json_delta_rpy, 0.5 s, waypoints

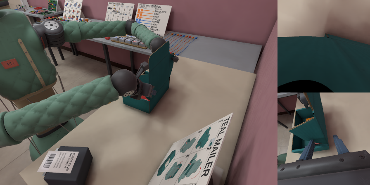R 801 318 144, -18 71 -68, 97 26 2, 56. L 716 542 41, 15 3 -99, 25 -97 1, 9. Base. Camera 1189 -94 586, -57 53 -62, 71 70 -6

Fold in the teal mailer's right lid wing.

{"right": {"position": {"x": 1.2, "y": 36.1, "z": 3.9}, "rotation": {"roll": 5.5, "pitch": 2.5, "yaw": -0.2}, "grip": 0.00}, "left": {"position": {"x": 0.3, "y": -0.2, "z": -5.9}, "rotation": {"roll": 0.2, "pitch": 0.4, "yaw": 0.6}, "grip": 0.00}}
